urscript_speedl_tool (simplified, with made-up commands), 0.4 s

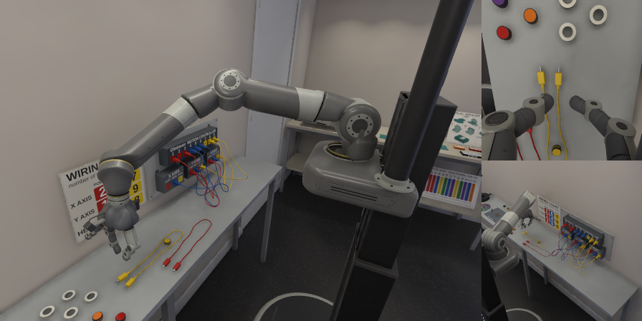R -337 600 608, -5 100 -7, -85 0 52, 22, tips 0 -23 176, 30 125 157, 0 21 178, -30 125 156. Base. Camera 1523, 2 41 91, 100 -6 0

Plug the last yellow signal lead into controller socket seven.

speedl(in_tool([0.020, -0.008, 0.061, 0.04, -0.17, 0.01]), a=5)
rq_move(219)
set_thumb([0.000, 0.000, 0.000])
set_index([0.000, 0.000, 0.000])
set_middle([0.000, 0.000, 0.000])
set_ring([0.000, 0.000, 0.000])
set_base([0.000, 0.000, 0.000])
